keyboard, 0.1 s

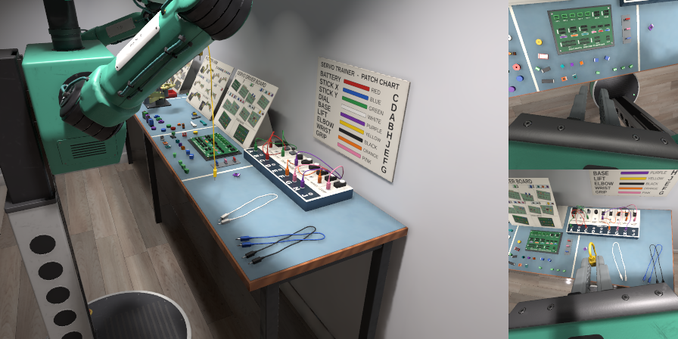R -157 165 1095, 47 77 43, 67 1 -74, 10. L -345 325 1557, 21 97 -13, 12 -16 -98, 19. Base. Camera 669, 0 44 90, 100 0 0

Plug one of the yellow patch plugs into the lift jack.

R> d1 f2 w1 x10
